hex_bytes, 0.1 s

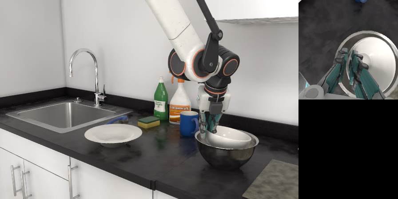R 185 284 843, -2 90 44, 100 0 4, 12. Camera 412, 0 22 98, 100 0 0

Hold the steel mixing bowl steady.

7D2802865800800800FFF
